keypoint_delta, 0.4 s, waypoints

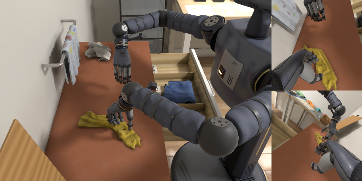R -40 709 953, 2 99 -14, 12 -15 -98, 36, tips 15 21 124, 21 72 125, 4 72 125, -12 73 121, -28 75 109. L -41 740 703, 11 99 -13, 62 -17 -77, 44, tips 15 -17 124, 21 -77 125, 4 -77 125, -13 -77 122, -28 -80 110. Base. Camera 1550, 0 63 77, 100 0 0

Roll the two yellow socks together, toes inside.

R500500500501499499501500499t500500500i500500500m500501500r500499500l500500500 L532493462473515533477494528t500500500i500500500m500500500r500500500l500500500 B500500500
